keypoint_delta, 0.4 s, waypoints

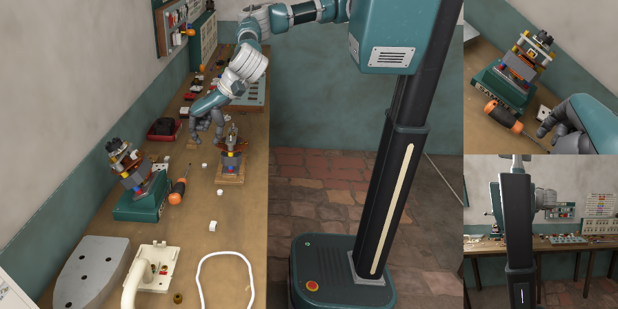R -65 426 794, 1 100 -1, -100 1 7, 15, tips 15 25 124, 15 67 125, 6 44 74, -10 40 66, -21 39 59. Base. Camera 1375, 0 51 86, 100 0 0

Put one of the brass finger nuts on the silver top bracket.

R498533497494500503502500502t500504500i500497500m499500500r501500500l500500501 B500500500
